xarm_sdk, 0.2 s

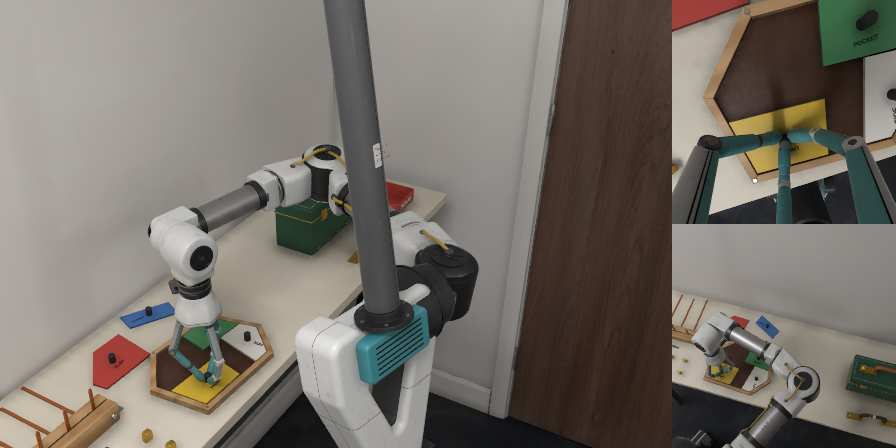R 435 50 828, 0 -2 -100, -58 -81 2, 9, tips 0 -10 199, 10 6 199, -10 6 199. Base. Camera -560 722 1861, 60 -62 -51, -72 -69 0
arm.set_servo_cartesian([435.3, 50.0, 828.5, 178.8, -0.6, -35.6])
arm.set_gripper_position(44)
arm.move_thumb(0.0, -9.5, 198.7)
arm.move_index(10.0, 5.8, 199.4)
arm.move_middle(-9.8, 6.1, 199.0)
base.move(0.0, 0.0, 0.0)

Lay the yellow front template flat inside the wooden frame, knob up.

arm.set_servo_cartesian([431.6, 51.4, 825.7, 178.8, -0.6, -35.6])
arm.set_gripper_position(0)
arm.move_thumb(0.0, -1.2, 195.8)
arm.move_index(-2.3, -2.0, 194.4)
arm.move_middle(1.9, 0.6, 194.9)
base.move(0.0, -0.1, 0.0)
